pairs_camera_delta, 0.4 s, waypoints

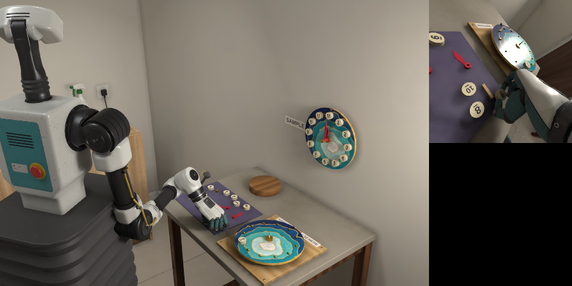R 3 324 1532, 3 91 41, 84 20 -50, 12, tips 17 28 106, 18 65 108, 7 44 70, -10 40 62, -21 40 56. Base. Camera 1729, -4 -91 -41

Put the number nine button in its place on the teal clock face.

position x=+18 y=-24 z=-15 rotation rx=-0.8 ry=-24.1 rz=-11.2 grip=-12 thumb thumb_x=+1 thumb_y=+11 thumb_z=-5 index index_x=+2 index_y=-11 index_z=-5 middle middle_x=+0 middle_y=+0 middle_z=-5 ring ring_x=+0 ring_y=+1 ring_z=-4 little little_x=+0 little_y=+0 little_z=-3 | base forward=+0 left=+0 turn_left=+0.0
